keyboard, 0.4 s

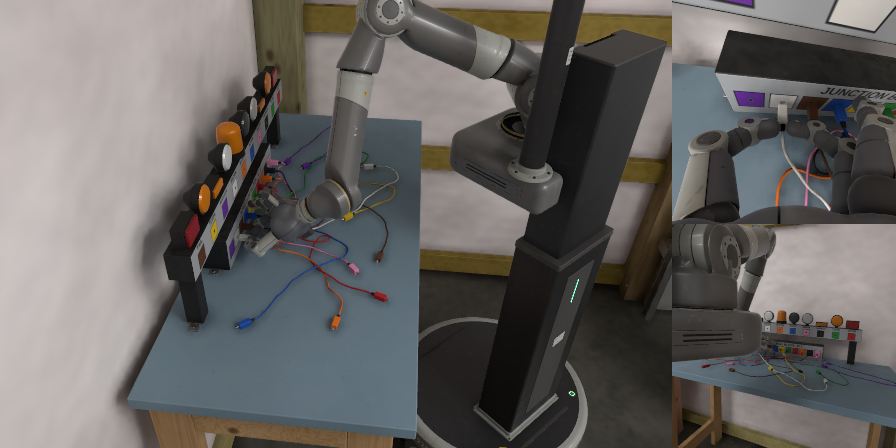R -210 881 1128, -77 59 23, 18 -14 97, 6, tips 0 -17 158, 30 97 176, 0 12 160, -30 97 176. Base. Camera 1778, 0 60 80, 100 0 0

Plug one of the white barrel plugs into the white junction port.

> a9 f2 w2 x6 thumb 0 4 -3 index 0 -1 0 middle 0 -7 -4
